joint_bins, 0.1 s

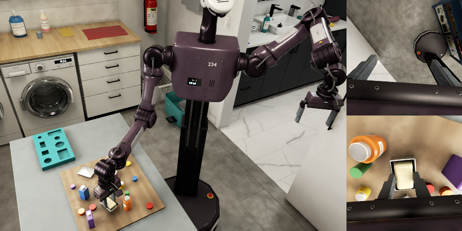R joints 15 4 13 76 11 -92 99, 516 -350 49, 0 -1 -100, 83 -56 0, 35. L joints 23 135 -16 120 -77 41 109, 309 452 451, 0 0 -100, 0 -100 0, 110. Torso joints 911. Base. Camera 1217 -49 1085, -80 -5 -60, -10 99 5

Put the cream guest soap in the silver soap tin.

128 128 128 128 128 128 128 116 128 128 128 128 128 128 128 255 128 128 128 128
